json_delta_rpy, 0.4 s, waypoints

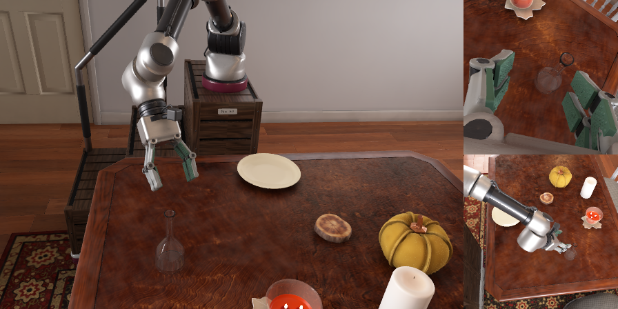R 36 -815 186, 26 -65 -72, -93 -36 -1, 73. Camera 14 -1547 695, 17 84 -52, 99 -16 7

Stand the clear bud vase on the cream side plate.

{"arm": {"position": {"x": -25.6, "y": -30.7, "z": -11.7}, "rotation": {"roll": -0.4, "pitch": 0.0, "yaw": -2.5}, "grip": 0.67}}
